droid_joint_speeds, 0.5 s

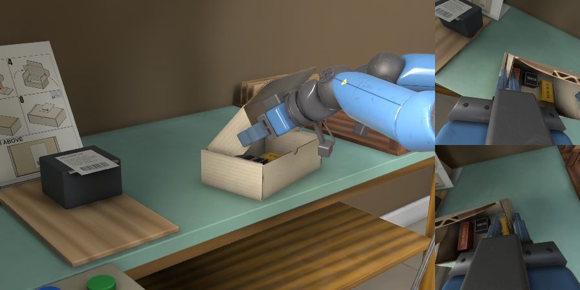R joints -23 -15 105 -30 -39 40, 503 -109 117, 84 2 -55, -1 -100 -6, 30. L joints -31 -15 105 -41 -48 56, 491 97 118, 83 7 -55, 12 -99 5, 6. Torso joints 713. Base. Camera -181 964 466, 62 -72 -32, -76 -65 0

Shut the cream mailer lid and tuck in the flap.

[-0.01, -0.29, 0.43, 0.11, -0.12, -0.15, 0.68, 0.00, 0.00, 0.00, 0.00, 0.00, 0.00, 1.00, 0.000, 0.000, 0.000, 0.000]
